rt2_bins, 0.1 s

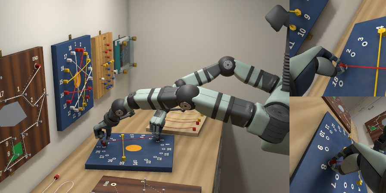R 560 100 861, 6 8 -100, 0 100 8, 1, tips 10 29 104, 16 47 106, 5 38 52, -8 36 47. L 733 257 865, 3 -3 -100, -100 7 -3, 2, tips 12 -29 105, 14 -48 106, 6 -38 52, -8 -36 47. Base. Camera -120 1492 1482, 45 -85 -27, -88 -47 -1

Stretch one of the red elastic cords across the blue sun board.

0 128 128 127 128 129 141 255 128 128 128 128 128 128 128 128 128 128 128 128 128 128 128 129 128 114 255 128 128 128 128 128 128 128 128 128 128 128 128 128 128 128
